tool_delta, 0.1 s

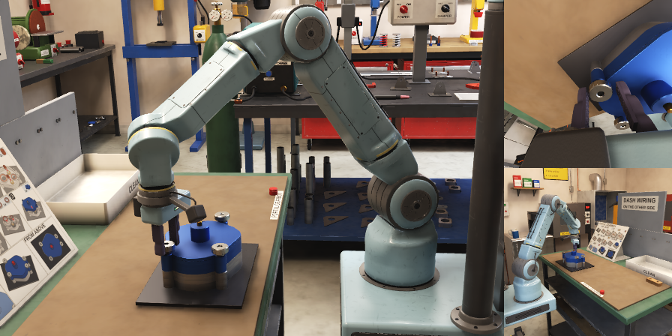R -176 459 1011, 0 100 0, 43 0 90, 37. Base. Camera 563, -1 30 95, 100 3 0

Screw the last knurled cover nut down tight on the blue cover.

R492501500500500444500 B500500500
